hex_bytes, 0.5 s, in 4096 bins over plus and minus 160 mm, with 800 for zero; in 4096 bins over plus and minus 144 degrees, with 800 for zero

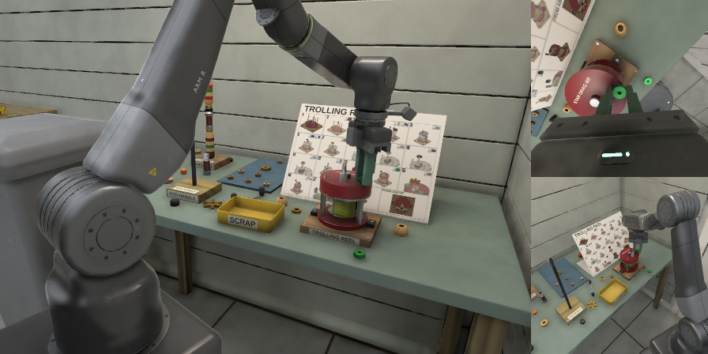R 226 270 777, 0 100 0, 24 0 -97, 23. Base. Camera 417, 1 33 94, 100 -2 0

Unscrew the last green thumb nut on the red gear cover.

7FD8037FD7FE80046EFFF800800800
